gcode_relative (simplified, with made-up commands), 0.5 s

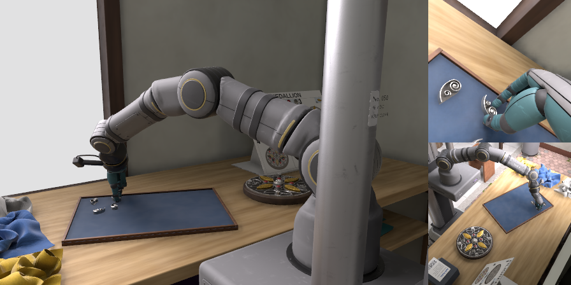R 658 137 21, 2 -1 -100, 82 -57 2, 7, tips 13 25 105, 13 52 106, 5 37 62. Base. Camera -282 471 373, 80 -56 -21, -57 -82 0

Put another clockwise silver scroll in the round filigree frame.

G91 G1 X-2.2 Y-5.5 Z25.9 A0.0 B0.1 C-3.5 S0.0
M100 (thumb) 0.0 2.2 -0.6
M100 (index) 0.8 -2.6 -0.3
M100 (middle) 0.0 0.1 -2.9
